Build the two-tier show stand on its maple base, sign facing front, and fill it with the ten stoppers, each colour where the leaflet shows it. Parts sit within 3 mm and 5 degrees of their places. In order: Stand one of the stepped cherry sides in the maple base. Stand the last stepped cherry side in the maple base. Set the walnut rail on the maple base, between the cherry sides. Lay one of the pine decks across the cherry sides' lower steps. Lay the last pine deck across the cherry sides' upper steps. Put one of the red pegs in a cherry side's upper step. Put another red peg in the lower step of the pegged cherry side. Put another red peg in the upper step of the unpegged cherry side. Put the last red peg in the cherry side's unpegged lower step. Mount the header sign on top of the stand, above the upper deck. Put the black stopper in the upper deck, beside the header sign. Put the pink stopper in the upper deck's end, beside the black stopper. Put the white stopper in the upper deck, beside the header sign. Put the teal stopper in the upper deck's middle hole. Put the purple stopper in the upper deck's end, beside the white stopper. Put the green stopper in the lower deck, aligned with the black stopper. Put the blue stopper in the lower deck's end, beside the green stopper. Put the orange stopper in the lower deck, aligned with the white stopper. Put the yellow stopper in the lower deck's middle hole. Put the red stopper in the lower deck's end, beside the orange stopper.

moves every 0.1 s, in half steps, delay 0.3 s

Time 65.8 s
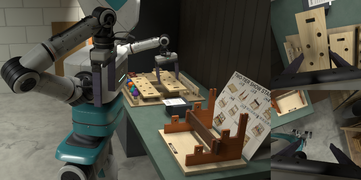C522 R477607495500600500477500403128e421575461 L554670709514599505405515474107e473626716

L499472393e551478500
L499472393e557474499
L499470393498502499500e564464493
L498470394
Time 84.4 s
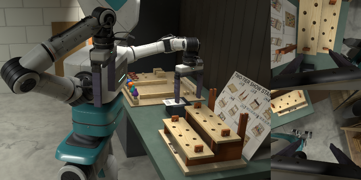C522 R477607495500600500477500403128e421575460 L564651598503600496414501450115e548601669

L469516602498478500500
L471516603498478500500
L474518607500480500500
L476518606500480500500
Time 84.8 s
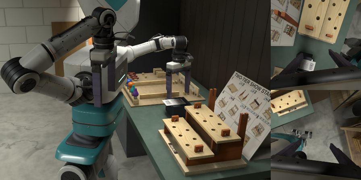C522 R477607495500600500477500403128e421575460 L556654620505600495423501436115e535605691

L477516604500478500500
L480516605500478498500
L480516605500480498500
Re500500500 L480516605500480500500e390516522
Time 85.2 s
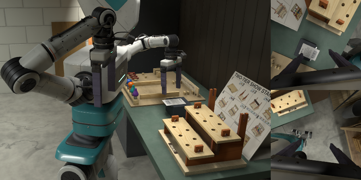C522 R477607495500600500477500403128e421575460 L550658643506600494435500424115e512610708

L482516605500478498500
L482516605500478498500
L478516606501478498500
L478516606501480498500e422512492
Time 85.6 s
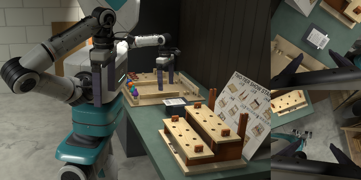C522 R477607495500600500477500403128e421575460 L546662667509599494448499415115e486613716

L477516604501480498500e427514488
L477516604501478498500e440510488
L475516604500478498500e445504486
L471516605500478498500e454506486
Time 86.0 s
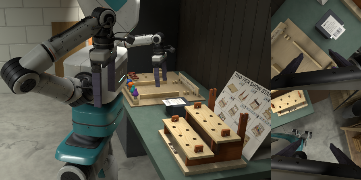C522 R477607495500600500477500403128e421576461 L541665687511599495461499408115e465615716

L469516604501478498500e462504486
L466516600501478498500e466508487
L464516599501478498500e471506488
L458516600501478498500
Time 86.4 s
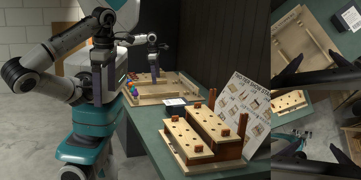C522 R477607495500600500477500403128e421575461 L534669714514599496479499402115e453617713

L456516599501478498500
L451518596501478498500
L446516593503478497500
L441516590503480497500e486508493
